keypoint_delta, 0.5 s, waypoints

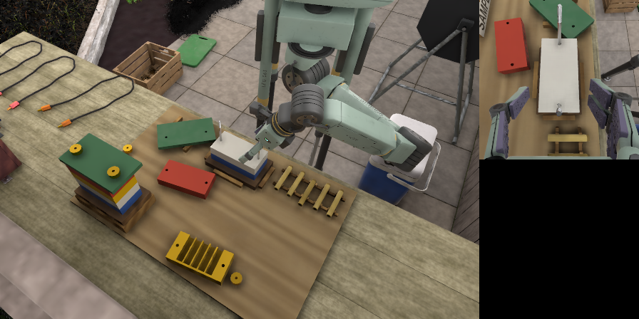R 37 696 575, -42 87 27, 53 0 85, 90. Base. Camera 824, 0 80 61, 100 0 0

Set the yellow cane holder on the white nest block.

R484426470500499501500499501 B500500500
